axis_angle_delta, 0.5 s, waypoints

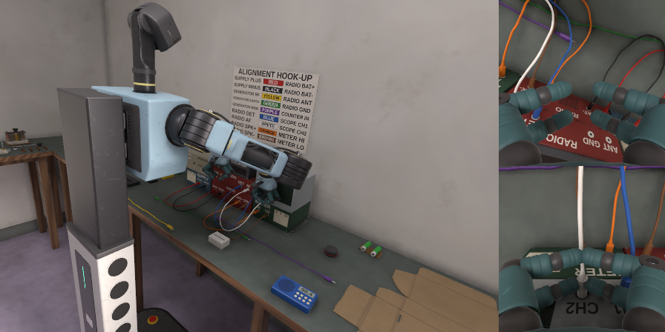R 471 -206 884, 4 0 -100, 0 100 0, 0, tips 19 -5 107, 19 6 107, -19 11 107, -19 -10 107. L 400 6 943, 0 0 -100, -42 91 0, 19, tips 19 18 109, 19 -17 109, -19 -17 109, -19 18 109. Base. Camera -402 -761 1403, 76 57 -32, 62 -78 10

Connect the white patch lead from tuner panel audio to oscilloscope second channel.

right position: -0.1 0.1 0.0; rotation: -0.36 0.67 0.65 0.2; gripper: 2.3; thumb: 0.0 -1.5 0.2; index: 0.0 1.3 0.2; middle: 0.0 0.8 0.2; ring: 0.0 -0.8 0.2
left position: 0.0 0.0 0.0; gripper: 1.9; thumb: 0.0 0.1 0.0; index: 0.0 0.0 0.0; middle: 0.0 0.0 0.0; ring: 0.0 0.0 0.0
base: 0.0 0.0 0.0
